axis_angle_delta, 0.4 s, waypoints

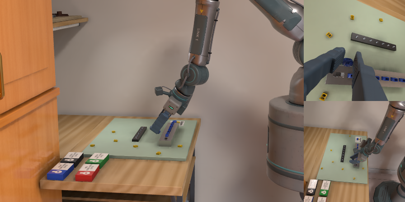R 542 151 71, 60 -2 -80, 19 -97 16, 22. Base. Camera -243 1725 536, 44 -87 -21, -89 -45 -1

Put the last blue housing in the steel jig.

position: -2.8 0.0 -0.1; rotation: 0.32 -0.95 0.00 29.1; gripper: 1.8
base: 0.0 0.0 0.0
